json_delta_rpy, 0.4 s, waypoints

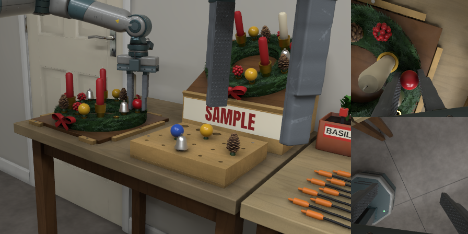R 456 -393 269, 0 0 -100, 0 -100 0, 128. L 587 436 68, 0 0 -100, 83 -56 0, 34. Base. Camera 244 -697 358, 38 89 -26, 92 -38 4

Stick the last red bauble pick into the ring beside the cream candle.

{"right": {"position": {"x": 0.3, "y": 0.2, "z": 0.0}}, "left": {"position": {"x": -0.3, "y": 0.1, "z": -0.6}, "rotation": {"roll": 0.2, "pitch": 0.1, "yaw": 0.0}, "grip": 0.36}, "base": {"forward": 0.1, "left": 0.7, "turn_left": 0.0}}
